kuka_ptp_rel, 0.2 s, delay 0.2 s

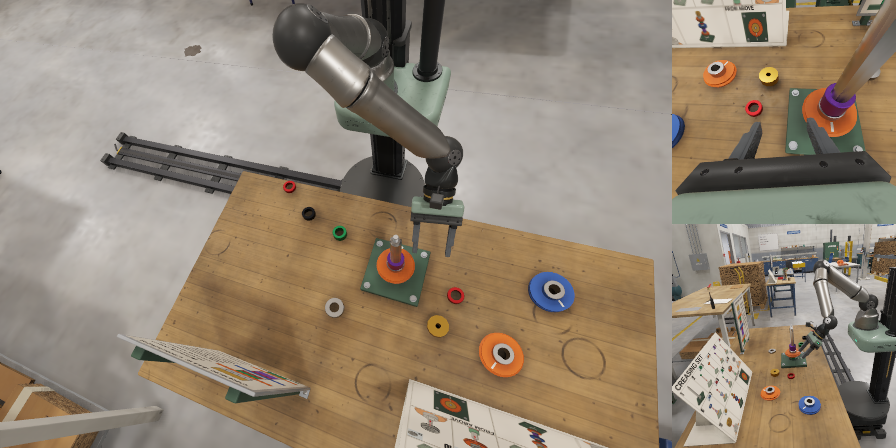R joints 7 49 58 126 60 -59 -56, 499 287 876, 69 10 -72, 14 -99 0, 64. Torso joints 496. Base. Camera 801 280 1632, -36 -28 -89, -33 93 -16

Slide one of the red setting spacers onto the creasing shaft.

PTP_REL {A1 -1.58, A2 2.46, A3 -1.22, A4 -4.46, A5 -2.15, A6 3.59, A7 -4.40}
SET_torso({t1 -1.7})
